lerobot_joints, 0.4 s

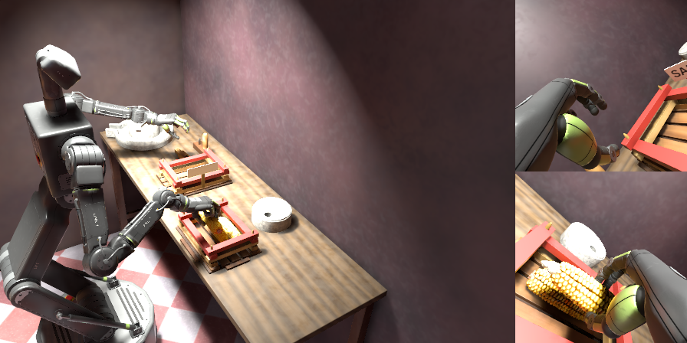R joints -14 37 -1 131 5 -58 29, 428 -313 126, 36 -13 -92, 93 -1 36, 39, tips 15 19 124, 24 73 125, 7 72 125, -11 43 56, -22 42 51. L joints 43 63 -61 91 -12 13 72, 581 258 190, 58 -35 -73, -52 53 -67, 52, tips 15 -13 124, 24 -80 125, 6 -80 125, -10 -40 66, -22 -39 60. Torso joints 447. Base. Camera -174 -1480 1175, 48 69 -53, 84 -55 5
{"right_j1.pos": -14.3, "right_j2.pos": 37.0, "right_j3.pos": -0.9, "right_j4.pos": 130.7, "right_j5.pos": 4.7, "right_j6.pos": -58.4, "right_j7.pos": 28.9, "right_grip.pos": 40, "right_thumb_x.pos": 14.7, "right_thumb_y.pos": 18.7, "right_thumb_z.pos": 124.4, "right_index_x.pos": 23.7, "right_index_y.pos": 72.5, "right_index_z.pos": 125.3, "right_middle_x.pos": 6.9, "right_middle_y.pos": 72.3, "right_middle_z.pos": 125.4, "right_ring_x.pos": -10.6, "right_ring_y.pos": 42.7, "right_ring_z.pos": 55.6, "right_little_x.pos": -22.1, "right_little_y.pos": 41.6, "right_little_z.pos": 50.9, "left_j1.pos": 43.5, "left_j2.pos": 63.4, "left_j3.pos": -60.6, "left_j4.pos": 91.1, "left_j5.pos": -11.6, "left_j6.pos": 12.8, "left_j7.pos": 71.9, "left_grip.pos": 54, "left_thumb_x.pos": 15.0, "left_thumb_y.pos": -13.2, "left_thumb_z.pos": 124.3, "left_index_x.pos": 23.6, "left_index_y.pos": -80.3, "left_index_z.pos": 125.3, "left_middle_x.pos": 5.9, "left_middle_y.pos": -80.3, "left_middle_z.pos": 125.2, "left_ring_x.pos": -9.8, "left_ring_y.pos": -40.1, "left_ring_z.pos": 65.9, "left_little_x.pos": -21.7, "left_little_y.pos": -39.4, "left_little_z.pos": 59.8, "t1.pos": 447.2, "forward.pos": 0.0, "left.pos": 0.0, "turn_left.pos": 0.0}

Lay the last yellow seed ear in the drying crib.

{"right_j1.pos": -0.9, "right_j2.pos": 40.8, "right_j3.pos": -7.2, "right_j4.pos": 123.9, "right_j5.pos": 19.1, "right_j6.pos": -75.9, "right_j7.pos": 24.9, "right_grip.pos": 25, "right_thumb_x.pos": 15.3, "right_thumb_y.pos": 34.7, "right_thumb_z.pos": 121.4, "right_index_x.pos": 22.7, "right_index_y.pos": 64.6, "right_index_z.pos": 123.7, "right_middle_x.pos": 6.8, "right_middle_y.pos": 65.2, "right_middle_z.pos": 123.4, "right_ring_x.pos": -10.8, "right_ring_y.pos": 43.0, "right_ring_z.pos": 55.3, "right_little_x.pos": -21.4, "right_little_y.pos": 40.8, "right_little_z.pos": 51.5, "left_j1.pos": 43.4, "left_j2.pos": 63.4, "left_j3.pos": -60.5, "left_j4.pos": 91.2, "left_j5.pos": -11.6, "left_j6.pos": 12.8, "left_j7.pos": 71.9, "left_grip.pos": 54, "left_thumb_x.pos": 14.9, "left_thumb_y.pos": -13.3, "left_thumb_z.pos": 124.3, "left_index_x.pos": 23.6, "left_index_y.pos": -80.3, "left_index_z.pos": 125.3, "left_middle_x.pos": 5.9, "left_middle_y.pos": -80.2, "left_middle_z.pos": 125.1, "left_ring_x.pos": -9.9, "left_ring_y.pos": -40.1, "left_ring_z.pos": 65.9, "left_little_x.pos": -21.6, "left_little_y.pos": -39.5, "left_little_z.pos": 59.9, "t1.pos": 447.2, "forward.pos": 0.1, "left.pos": -0.2, "turn_left.pos": 0.0}
